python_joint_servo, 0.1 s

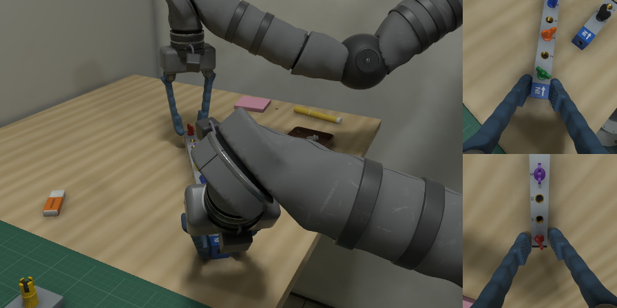R joints 49 -4 21 68 100 147 -1, 638 -326 846, 0 0 -100, 98 21 0, 29. L joints 45 13 -35 68 95 -101 -29, 624 24 820, 2 -59 -81, -100 -4 0, 24. Camera 686 507 1207, -14 -88 -46, -99 15 1
right.servo_j([0.849, -0.068, 0.374, 1.181, 1.752, 2.570, -0.020])
right.gripper.move(0.029)
left.servo_j([0.790, 0.219, -0.611, 1.190, 1.661, -1.757, -0.500])
left.gripper.move(0.024)

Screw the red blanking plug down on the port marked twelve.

right.servo_j([0.829, -0.016, 0.286, 1.186, 1.824, 2.614, -0.650])
left.servo_j([0.791, 0.219, -0.611, 1.190, 1.662, -1.758, -0.500])
left.gripper.move(0.000)
